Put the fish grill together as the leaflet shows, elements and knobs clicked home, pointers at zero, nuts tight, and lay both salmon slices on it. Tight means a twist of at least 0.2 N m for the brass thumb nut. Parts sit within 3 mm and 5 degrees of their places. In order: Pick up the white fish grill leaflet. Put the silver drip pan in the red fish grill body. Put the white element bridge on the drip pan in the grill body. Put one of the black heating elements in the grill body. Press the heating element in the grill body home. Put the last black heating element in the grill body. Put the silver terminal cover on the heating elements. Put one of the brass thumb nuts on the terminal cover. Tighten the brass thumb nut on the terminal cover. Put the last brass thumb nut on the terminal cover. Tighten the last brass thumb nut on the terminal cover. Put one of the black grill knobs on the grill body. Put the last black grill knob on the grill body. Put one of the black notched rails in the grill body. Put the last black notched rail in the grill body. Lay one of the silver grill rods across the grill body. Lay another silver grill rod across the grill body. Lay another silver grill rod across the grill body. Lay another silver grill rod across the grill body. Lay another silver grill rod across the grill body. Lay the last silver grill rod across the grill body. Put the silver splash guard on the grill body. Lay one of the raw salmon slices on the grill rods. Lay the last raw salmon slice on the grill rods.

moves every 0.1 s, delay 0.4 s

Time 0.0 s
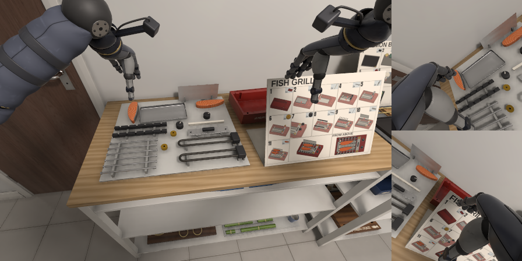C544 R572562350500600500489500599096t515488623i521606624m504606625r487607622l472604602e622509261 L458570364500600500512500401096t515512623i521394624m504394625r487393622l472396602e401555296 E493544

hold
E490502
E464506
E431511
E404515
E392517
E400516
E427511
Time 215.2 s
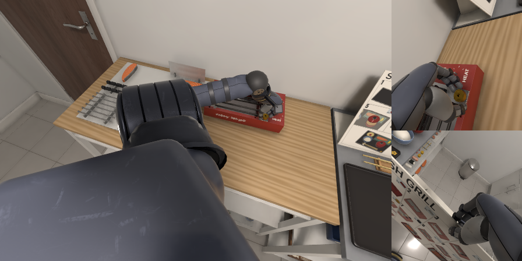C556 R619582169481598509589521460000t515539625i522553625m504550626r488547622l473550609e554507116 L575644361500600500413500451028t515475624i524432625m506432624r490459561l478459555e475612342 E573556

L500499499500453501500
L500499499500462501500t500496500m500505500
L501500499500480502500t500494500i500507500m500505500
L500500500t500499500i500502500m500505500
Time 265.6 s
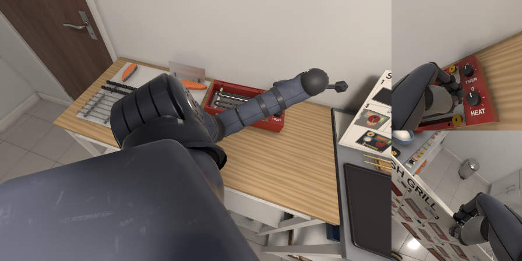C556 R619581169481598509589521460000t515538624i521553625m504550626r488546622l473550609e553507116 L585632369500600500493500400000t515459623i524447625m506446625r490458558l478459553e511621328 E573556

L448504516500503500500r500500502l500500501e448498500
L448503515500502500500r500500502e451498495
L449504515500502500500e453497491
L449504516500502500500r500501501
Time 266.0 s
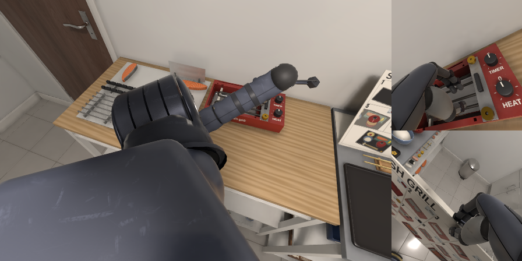C556 R619581169481598509589521460000t515538624i521553625m504550626r488546622l473550609e553507116 L567633374500600500490500400022t515472624i524436625m506434625r490459563l479461559e496623329 E573556

L448503516501502500500
Ri500492496m500496498r501497498 L448504515501502501500
L448504515500502501500
L449504516500502500500
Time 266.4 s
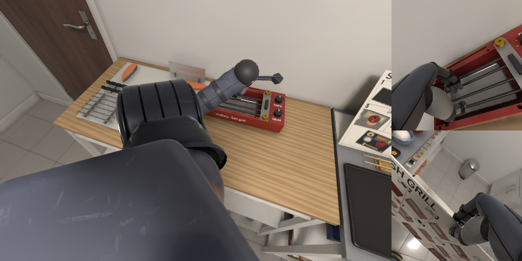C556 R619581169481598509589521460000t515538624i521553625m504550626r488546622l473550609e554507116 L541635382500600500486500401023t515472624i524435625m507435625r490459566l479461560e469622326 E573556

L449504516500502500500
Rr500498499 L448504515500502500500
L448504515501502500500e472488483
L448504516501502500500
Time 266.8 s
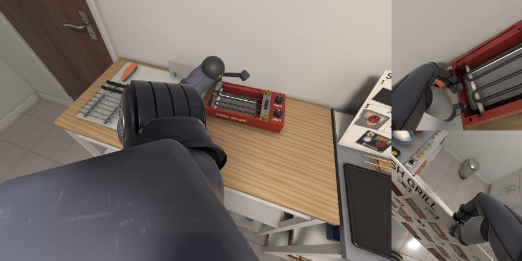C556 R619581169481598509589521460000t515539624i522553625m504550626r488546621l473550609e554507116 L521636388500600501483501401023t515472624i524435625m507435625r490460566l479461560e456620320 E573556

L448504516500502500500
L449505515500502500500
L449504516501503500500
L448504516
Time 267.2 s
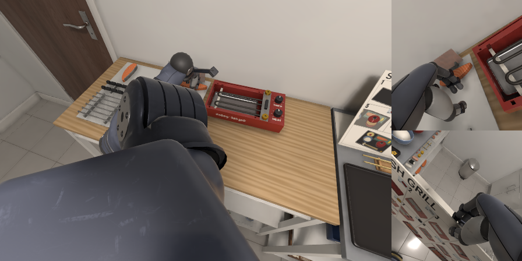C556 R619581169481598509589521460000t515539624i522553624m504550626r488546621l473550609e553507116 L498638394500600501479501402023t515472624i524435625m507435625r490460566l479461560e443615312 E573556

L448504515500502501500
L448504515500502501500
L449504516501502500500
L449504516501502500500
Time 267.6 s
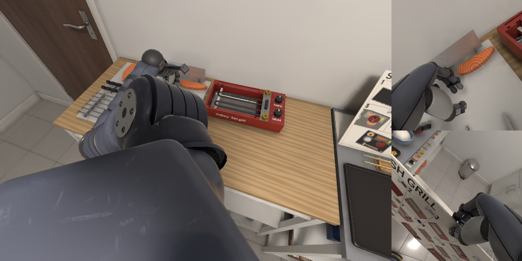C556 R619581169481598509589521460000t515539624i522553624m504550626r488546621l473550609e553507116 L475639402501600501475502403023t515472624i524435625m507435625r490460566l479461560e435610307 E573556

L448504515501502500500
L448504515501502500500
L449503516500502501500
L450503516500503501500
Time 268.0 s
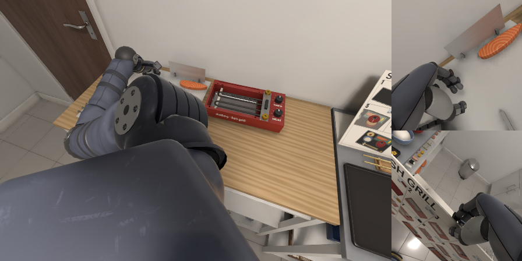C556 R619581169481598509589521460000t515539624i522553624m504550626r488546621l473550609e554507116 L453641408500600502472502404023t515472624i524435625m507435625r490460566l479461560e430604308 E573556

L452504514
L462504511501501501500
L474502507501501501500
L487501503
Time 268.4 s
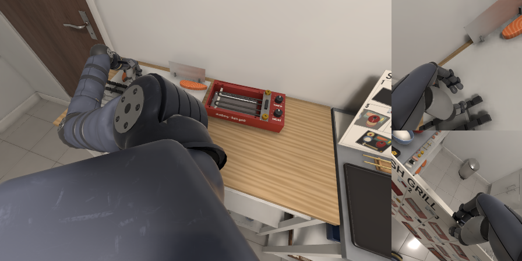C556 R619581169481598509589521460000t515539624i522553624m504550626r488546621l473550609e554507116 L427643416501600502468502405023t515472624i524435625m507435625r490460566l479461560e428596317 E573556

L496500501
hold
hold
L501510499499500500500
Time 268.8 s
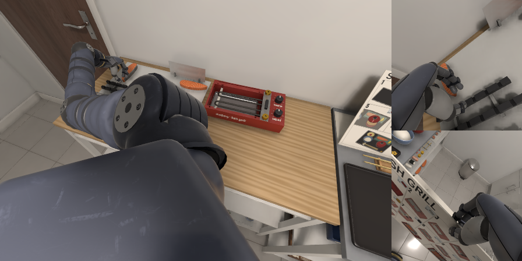C556 R619581169481598509589521460000t515539624i522553624m504550626r488546621l473550609e554507116 L413644420501600503466503406023t515472624i524435625m507435625r490460566l479461560e429592323 E573556

L501519499499501500500
L501521500
L501520500
L500517499
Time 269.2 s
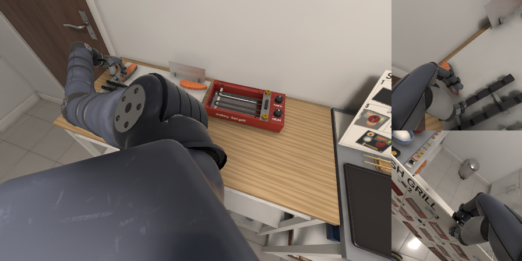C556 R619581169481598509589521460000t515539624i522553624m504550626r488546621l473550609e553507116 L412644421500600503466503406023t515472624i524435625m507435625r490460566l479461560e429592324 E573556

L500512499t500497500i500504500m500504500
L500507500t500496500i500505500m500505500
Li500505500m500505500
Lt500497500i500505500m500505500
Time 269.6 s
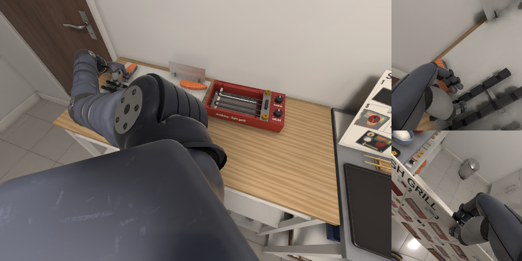C556 R619581169481598508589521460000t515539624i522553624m504550626r488546621l473550609e553507116 L412654420500600502465502406023t515472624i524435625m507435625r490460566l479461560e432595326 E573556

Lt500497500i500505500m500505500
Li500505500m500506500
Lt500497501i499501500m499501500
Lt500497499i499502499m499502498
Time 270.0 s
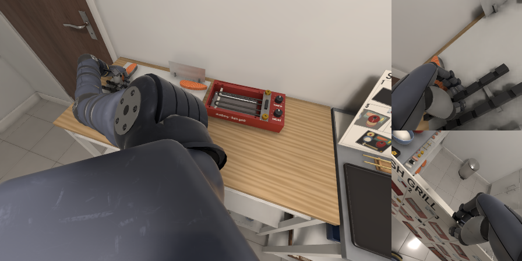C556 R619581169481598509589521460000t515539624i522553624m504550626r488546621l473550609e553507116 L413656420500600502465502406014t515469624i524440625m507440625r490460566l479461560e433595327 E573556

L499501499t501493497i499504498m499504497r500500498l500500498
Lt501490496i499506498m500507497r500500497l501500497
Lr500500497
Lr500500497l501499497
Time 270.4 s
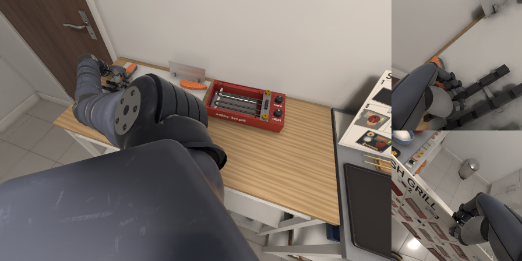C556 R619581169481598508589521460000t515539624i522553624m504550626r488546621l473550609e553507116 L413656420500600502466502406010t515467625i524443626m507443626r490460566l479461560e433595327 E573556

L500496500i499506498r500500497
L500491500r500500497l500500498
L499483499r500500497l500500498
L502477499
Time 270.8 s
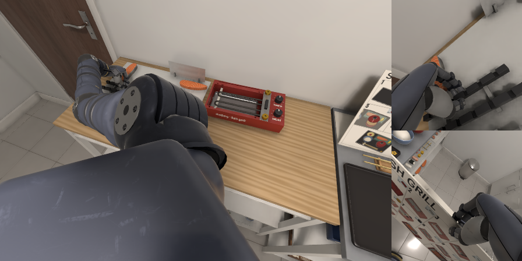C556 R619581169481598508589521460000t515539624i522553624m504550626r488546621l473550609e553507116 L413656420500600502466502406008t515466624i524443625m507443625r490460563l479461557e433595327 E573556

L513473499500500499500m499505497r500499497l500499498
L526472498
L540481497
L550491496i499505498r500499499l500499499
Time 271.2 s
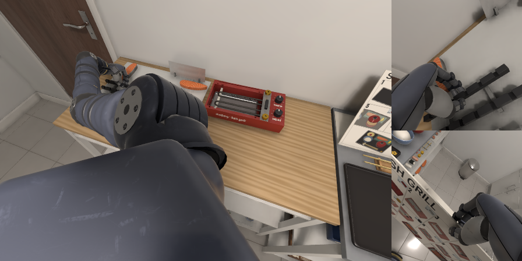C556 R619581169481598508589521460000t515539624i522553624m504550626r488546621l473550609e554507116 L412652420500600502466502406008t515466624i524443625m507444625r490460560l479460554e432594325 E573556

L555496496500499500500
L555497496
L555497495t500490497m500504498r499499499l500500499
L555497495
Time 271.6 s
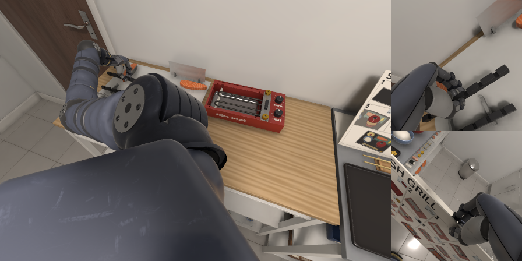C556 R619581169481598508589521460000t515539624i522553624m504550626r488546621l473550609e554507116 L426642419500600502466502406008t515466624i524444625m506444625r490459557l478459552e428596318 E573556

Rt500516494i499492497m500495497 L554496495
L554496496
L555496496500499499500
L555496496
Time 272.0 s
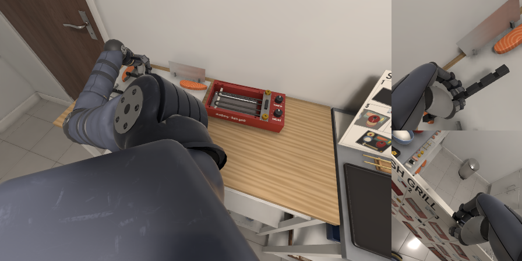C556 R619581169481598508589521460000t515539624i522553624m504550626r488546621l473550609e553507116 L448640417500600502467502406008t515466624i524444625m506444625r490458556l478458551e430600316 E573556

L554497495
L554497495
L554496496
L555496496
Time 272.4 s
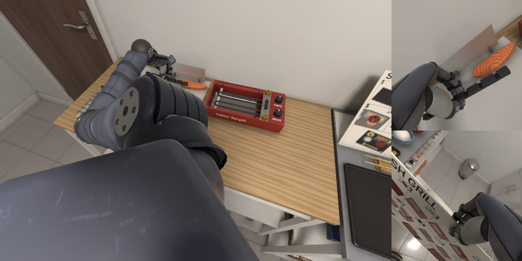C556 R619581169481598508589521460000t515539624i522554625m504550626r488546621l473550609e554507116 L472639415500600502467502405008t515466624i524444625m506443625r490458556l478458551e434603318 E573556

L555496495500499500500
L554496495
L554496495
L554496495e528497524
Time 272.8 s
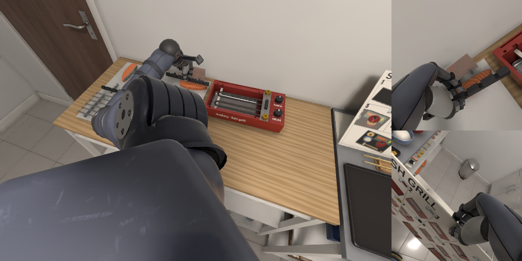C556 R619581169481598508589521460000t515539624i522554625m504550626r488546621l473550609e553507116 L496638413501600502468503405008t515466624i524444625m506443625r490458556l478458551e442607325 E573556

L554496496e531495524
L553497496500499499500e535496522
L553499495
L549502495
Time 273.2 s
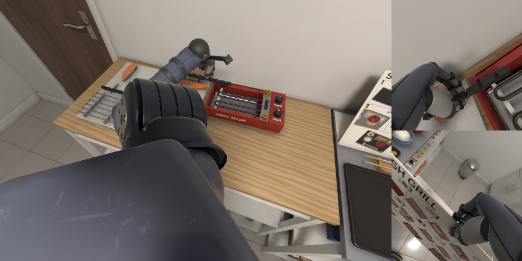C556 R619581169481598508589521460000t515539624i522554625m504550626r488546621l473550609e553507116 L521636411500600502469502405008t515466624i524444625m506443625r490458556l478458551e454608335 E573556

L533509497500500500500
L515516498
L504513499
hold
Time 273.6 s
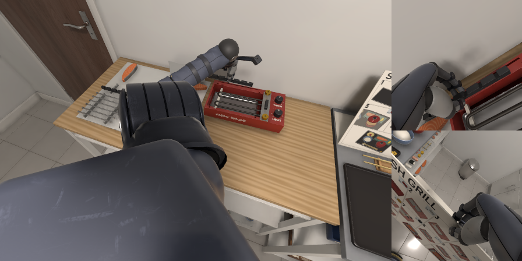C556 R619582169481598508589521460000t515539624i522554625m504550626r488546621l473550609e554507116 L545636409501600502470503405008t515466624i524444625m506443625r490458556l478458551e469607345 E573556

hold
hold
hold
hold
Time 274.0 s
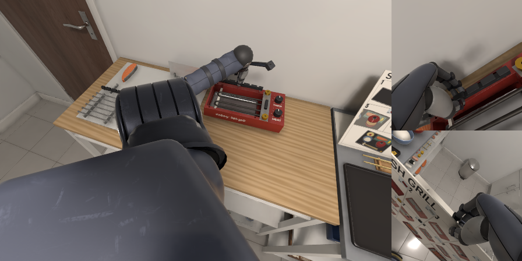C556 R619582169481598508589521460000t515539624i522554625m504550626r488546621l473550609e553507116 L554641408500600502470502405008t515466624i524444625m506443625r490458556l478458551e476608346 E573556

hold
hold
L499499499
hold
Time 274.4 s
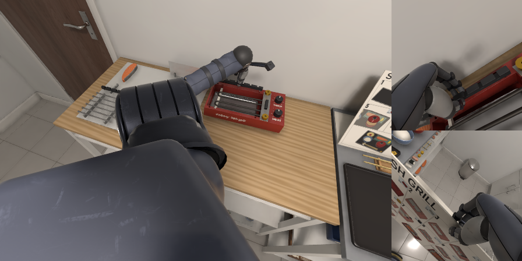C556 R619582169481598509589521460000t515539624i522554625m504550626r488546621l473550609e553507116 L554641408501600502470503405008t515466624i524444625m506443625r490458556l478458551e476608346 E573556

hold
hold
L500501501500499500500
L500503501500498500500
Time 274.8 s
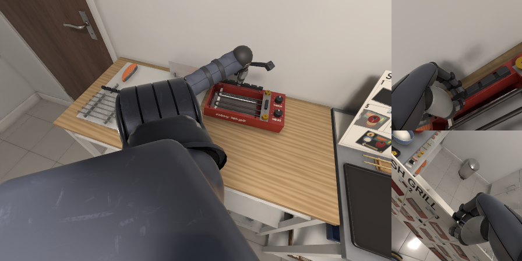C556 R619582169481598509589521460000t515539624i522554625m504550626r488546621l473550609e554507116 L554640408501600502470503405008t515466624i524444625m506443625r490458556l478458551e476608345 E573556

L501504501500497500500
L501505501t502490497r500499500
L500505500
L500505500
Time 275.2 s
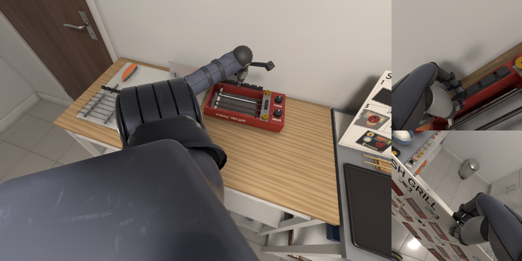C556 R619582169481598509589521460000t515539624i522554625m504550626r488546621l473550609e554507116 L554641408501600502470503405008t515466624i524444625m506443625r490458556l478458551e476608345 E573556

L500505500
L500505500
L500504500
hold
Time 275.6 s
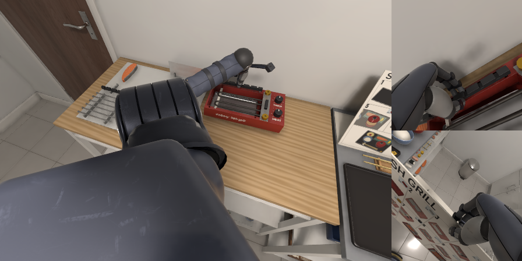C556 R619582169481598509589521460000t515539624i522554625m504550626r488546621l473550609e553507116 L554643409501600502473502404008t515466624i524444625m506443625r490457556l478458551e477609345 E573556

hold
hold
Lt501495499i499503499m500502499
L500499500t499500500i500501500m500501500
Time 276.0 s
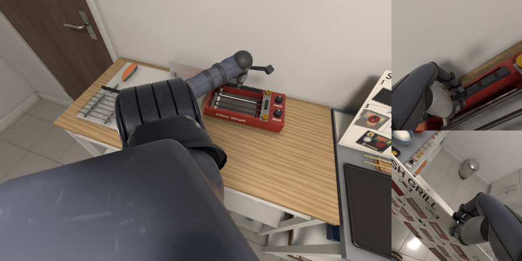C556 R619582169481598508589521460000t515539624i522554625m504550626r488546621l473550609e554507116 L554645409501600502473502404008t515466624i524444625m506443625r490457556l478458551e477610344 E573556

Lt500501500i500498500m500499500
Lt500502500i500497500m500497500
Lt500503500i500496500m500496500
Lt500505500i500493500m500493500r500501502l500501501
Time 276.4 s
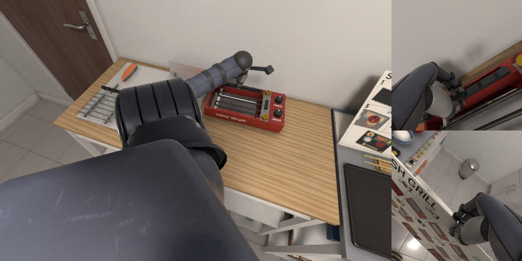C556 R619582169481598509589521460000t515539624i522554625m504550626r488546621l473550609e554507116 L554645409501600502473503404008t515466624i524444625m506443625r490457556l478458551e477610344 E573556

Lt500503500r500500504l501503503
Lr500501504l501502505
L499498500t501505500i500493500m500493500r500503504
L500494500t501509500i500491500m500491500r500502504
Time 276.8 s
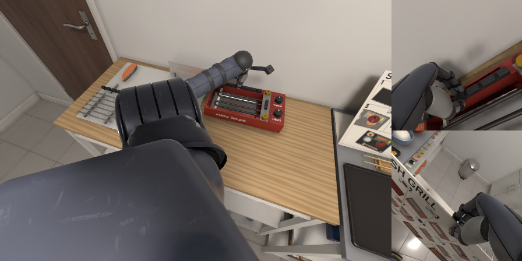C556 R619582169481598509589521460000t515539624i522554625m504550626r488546621l473550609e553507116 L554645409501600502473503404014t515469624i524441625m507440625r490457556l478458551e477610344 E573556

L501490498i500492500r500501505l500499503
L503486496
L509486490l500500502
L517488480r500500501
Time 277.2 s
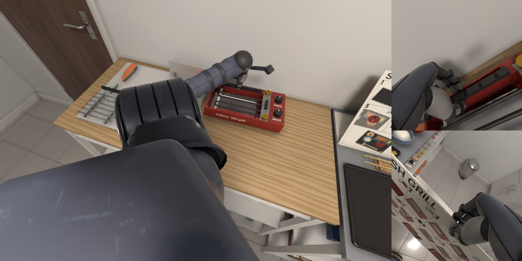C556 R619582169481598509589521460000t515539624i522554625m504550626r488546621l473550609e554507116 L554645409501600502473503404024t515473624i524434625m507433625r490459561l478461555e477610344 E573556

L524490472499500500500l501500501
L529491466l501500501
L531493463e524505498
L532493462499500501500
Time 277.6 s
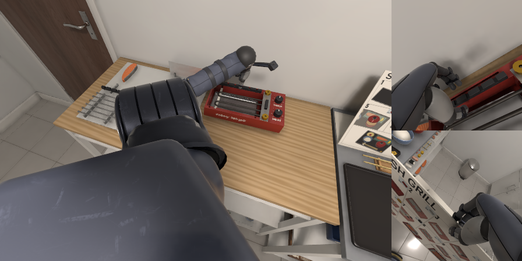C556 R619582169481598509589521460000t515539624i522554625m504550626r488546621l473550609e554507116 L556639406501600503473503404040t515481624i524426625m507426625r490460565l478460558e479609345 E573556

Rt499516494i498491496 L532493462
L532492462499501500500
L532494463499501500500
L530498465
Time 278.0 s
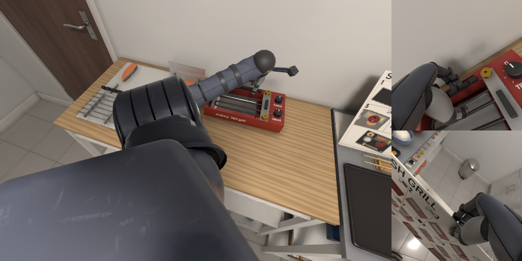C556 R619582169481598508589521460000t515539624i522554625m504550626r488546621l473550609e553507116 L568635392501600502473502404040t515481624i524426625m507426625r490460566l479461559e487611344 E573556

L524504471499500500500
L513512484
L505514494
L501509499
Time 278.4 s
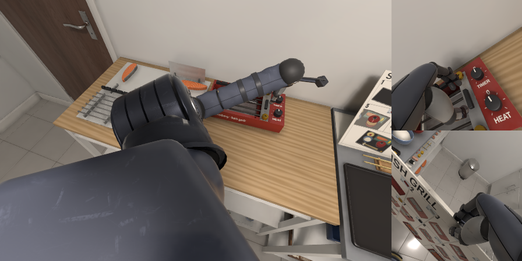C556 R619581169481598508589521460000t515539624i520554625m504550626r488546621l473550609e553507116 L583632375500600501472501404040t515481624i524426625m507426625r490460566l479461559e501614341 E573556

L499503500
hold
hold
L500506500
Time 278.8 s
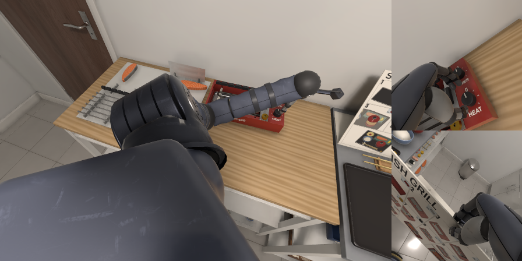C556 R619582169481598509589521460000t515539624i520554625m504550626r488546621l473550609e553507116 L590636367500600500473500404040t515481624i524426625m507426625r490460566l479461559e507616336 E573556

L500514500
L500517500
L500514501
L499509501
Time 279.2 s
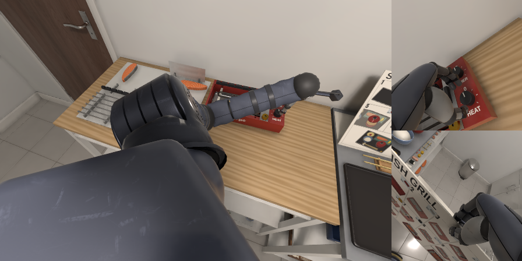C556 R619581169481598509589521460000t515539624i520554625m504550626r488546621l473550609e553507116 L590637367500600500472500404040t515481624i524426625m507426625r490460566l479461559e507617336 E573556

hold
hold
L500499500
Rt498516494m501496498
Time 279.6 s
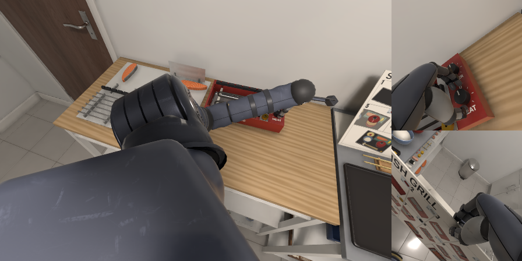C556 R619581169481598509589521460000t515539624i520554625m504550626r488546621l473550609e553507116 L590643367500600500472500404040t515481624i524426625m507426625r490460566l479461559e506618334 E573556

hold
Lt500496500i500505500m500505500
hold
Lt500496500i500505500m500505500
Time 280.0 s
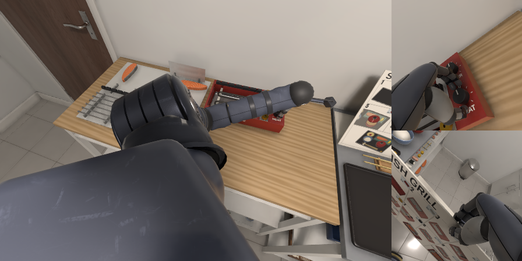C556 R619581169481598509589521460000t515539624i520554625m504550626r488546621l473550609e553507116 L590644367500600500472500404040t515481624i524426625m507426625r490460566l479461559e506618334 E573556

Lt499497500i500505500m500505500
Lt499497500i500505500m500505500
Lt500497500i500505500m499500500
Lt500500501i499500500m500499500
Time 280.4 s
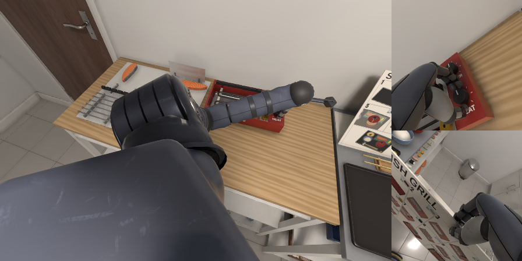C556 R619581169481598509589521460000t515539624i520554625m504550626r488546621l473550609e553507116 L590644367500600500472500404034t516478624i524430625m507430625r490460566l479461559e506618334 E573556

Lt501495499i499503499m500504498r500500499
Lt501489497i499506498m500508497r500500497l500500498
Lt501489497i499507498
Li499507498r500500497l501500497
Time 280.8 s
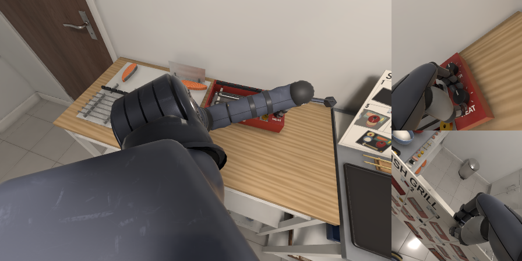C556 R619581169481598508589521460000t515539624i520554625m504550626r488546621l473550609e553507116 L590644367500600500472500404028t515476624i524434626m506432626r490460566l479461559e506618334 E573556

Lt501489498r500500497
Li499507498m500507498l501499498
Lr500500497l500500498
Lt501488497l500500498
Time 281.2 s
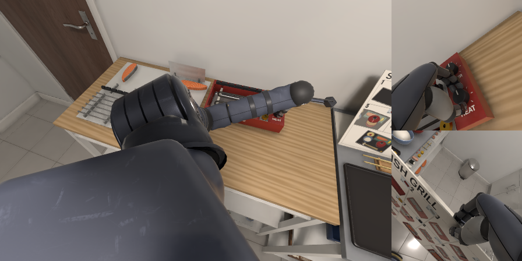C556 R619581169481598509589521460000t515539624i520554625m504550626r488546621l473550609e553507116 L590644367500600500472500404026t515474624i524434625m506433625r490460564l479460558e506618334 E573556

L499500499500503500500t501487497i499508498m500508498r500499497l500500498
L500500499500507500500r500499497l500499498e493497506
L500500499500509500500t501486496i499509498m499509497l500499498
L499500499499509500500t501485496r500499498
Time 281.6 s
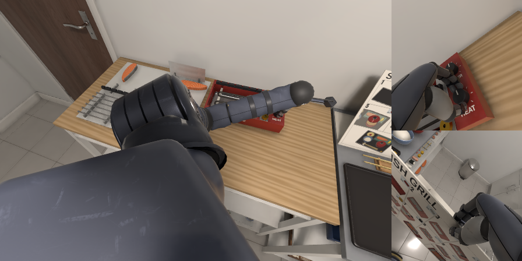C556 R619581169481598509589521460000t515539624i520554625m504550626r488546621l473550609e553507116 L590644367500600500472500404025t515474624i524434625m506433625r490460561l479460555e506618334 E573556

L500500499499507500500t500485496l500499499
L500500499500504500500i498510497r500499499l500499499
Lt499492499i499505499m500504499
Lt499500500i500499500m501500500r500501501l500501501
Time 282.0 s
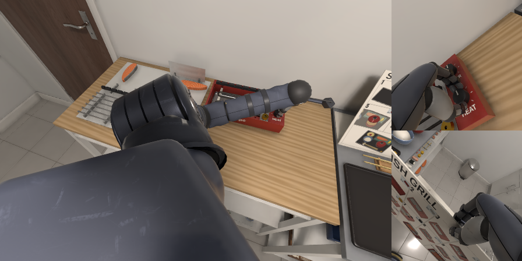C556 R619581169481598509589521460000t515539624i520554625m504550626r488546621l473550609e553507116 L590644367500600500464500407025t516474624i524434625m506434625r490459557l478459552e503617336 E573556

L499501500t500501500i500498500m500498500r500501501l500501501
Lt500503500i500497500m500497500
Lt500504500i500497500m500497500
L500500500t500506500i500493500m500494500r500500502l501500502
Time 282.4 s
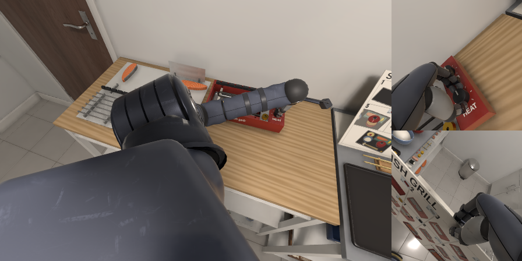C556 R619581169481598509589521460000t515539624i520554625m504550626r488546621l473550609e553507116 L590644367500600500458500409025t517474624i524434626m505434625r490458556l478458551e502617337 E573556

Ri501491497r500499500 Lt499504500i500495500r500500504l501502503
Ll501503503
Lr499499504l501502503
Lm501500500r500500504l500500502
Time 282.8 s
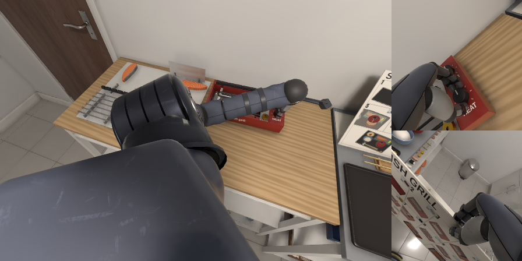C556 R619581169481598509589521460000t515539624i520554625m504550626r488546621l473550609e553507116 L590644367500600500458500409033t517477624i524430626m506430626r490459557l478459552e501617337 E573556

Rt499516494i499493497r500497498 Lt499500500r500499503l500500502
Lr500500502l500500502
Lr500500502
hold
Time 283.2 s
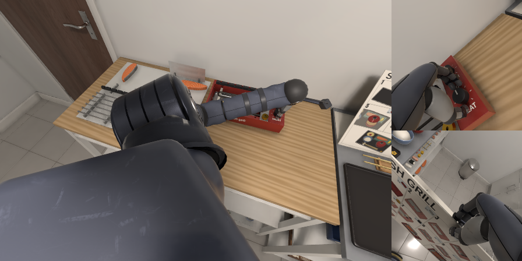C556 R619581169481598509589521460000t515539624i522553625m504550626r488547622l473550609e553507116 L590644367500600500458500409040t516480624i524425626m506426626r490459561l479462556e502617337 E573556

Lt500495500i499506500m500506500r500501501l500499501
hold
Lt500495500i500506500m500506500
Lt500496500i500506500m500506500
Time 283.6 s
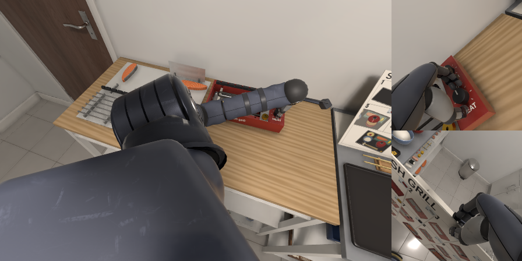C556 R619581169481598509589521460000t515539624i521554625m504550626r487546621l473550609e553507116 L590644367500600500458500409040t515481624i524425626m507426626r490459565l479462558e501617337 E573556

Lt500496500i500506500m500503500
Lt499500500i500502499
Lt500494498i499504498m499504498r500500499
Lt501487497i499507498m499507497r500500497l501500497
